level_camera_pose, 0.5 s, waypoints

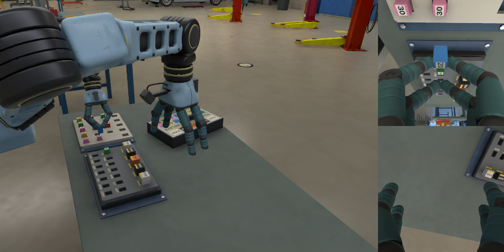R -19 325 590, 0 100 0, -68 0 73, 112, tips 19 -66 131, 19 66 131, -19 66 131, -19 -66 131. L -321 510 987, 19 89 -40, 90 0 43, 14, tips 19 14 130, 19 -16 130, -19 -7 127, -19 7 127. Base. Camera 599, 1 46 89, 100 -2 0
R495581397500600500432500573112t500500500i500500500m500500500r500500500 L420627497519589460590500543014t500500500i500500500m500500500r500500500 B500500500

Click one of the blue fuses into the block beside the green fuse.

L432628470520589459590500543000t500493497i500512496m500503498r500497498
